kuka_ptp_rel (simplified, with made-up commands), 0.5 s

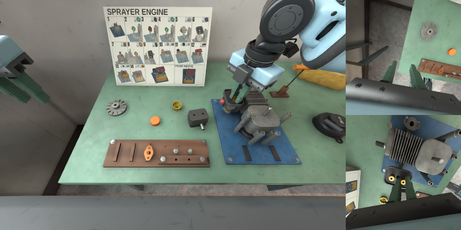R joints 131 44 -87 109 99 -96 125, 487 -198 112, 0 -1 -100, -86 -51 0, 12. L joints 146 67 -90 120 -70 105 -125, 413 319 188, 0 0 -100, 0 -100 0, 36. Torso joints 330. Base. Head 0 54. Camera 211 -1 400, 58 0 -81, 0 -100 0

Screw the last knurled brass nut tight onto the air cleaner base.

R: PTP_REL {A1 1.15, A2 0.06, A3 -1.32, A4 0.16, A5 0.42, A6 0.82, A7 27.87}
R: GRIP(0.0)
L: PTP_REL {A1 0.07, A2 -0.02, A3 0.05, A4 -0.01, A5 0.06, A6 0.06, A7 0.02}
